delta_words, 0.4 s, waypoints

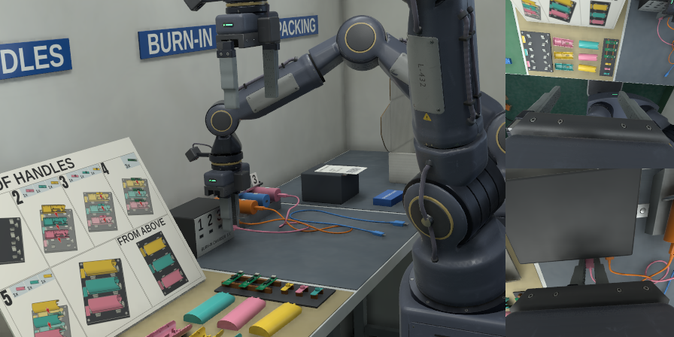R -71 438 1472, 0 100 0, 49 0 87, 15. L -8 128 1102, 0 100 0, 50 0 87, 110. Base. Camera 488, -1 21 98, 100 6 0

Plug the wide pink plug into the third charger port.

R left 8 away 6 tipaway 0 close 15 L right 0 B500500500
